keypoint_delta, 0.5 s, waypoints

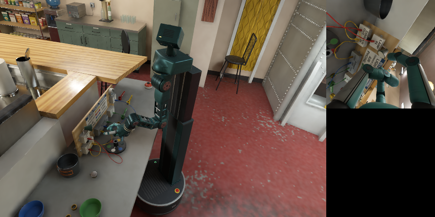R -297 1001 986, -89 42 16, -40 -91 14, 40, tips 0 30 106, 24 14 152, -24 14 152. Base. Camera 1269, 5 61 79, 100 -8 0

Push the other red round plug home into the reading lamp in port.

R506495488492488501500494499t500500500i500500500m500500500 B500500500
